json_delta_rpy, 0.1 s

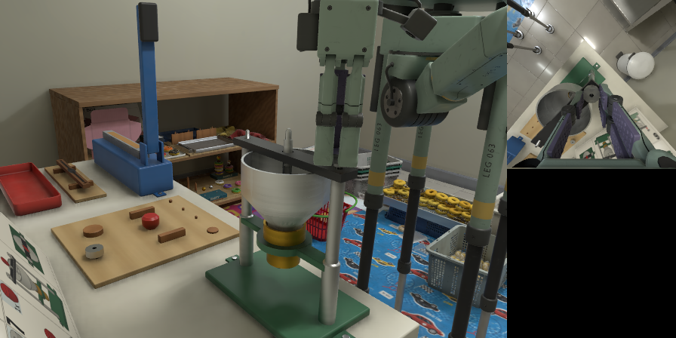R 732 165 1042, 0 0 -100, 78 63 0, 25. Camera 1096 428 1158, -64 -70 -31, -74 67 1

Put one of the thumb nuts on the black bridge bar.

{"arm": {"rotation": {"roll": 0.0, "pitch": 0.0, "yaw": -11.2}, "grip": 0.10}}
